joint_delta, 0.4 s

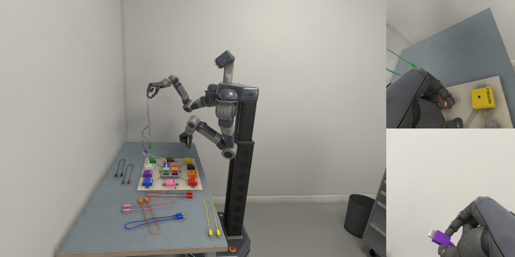R joints 55 75 -43 104 69 -72 14, 553 -217 1284, 44 25 -86, 81 30 50, 6, tips 16 31 125, 16 59 126, 6 44 65, -10 42 58, -21 41 53. L joints 60 -22 -85 127 7 -101 -44, 267 -28 965, -6 -3 -100, -38 93 0, 11, tips 15 -28 125, 15 -65 125, 6 -44 74, -10 -40 66, -22 -39 60. Torso joints 653. Base. Camera 397 1345 1485, -11 -96 -27, -99 10 5

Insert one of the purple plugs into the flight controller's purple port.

R500499500499500501498494t500508498i501493498m500500500r500500500l500500500 L632474372456471468467501t500500500i499500500m500500500r500500499l500500500 B500500500
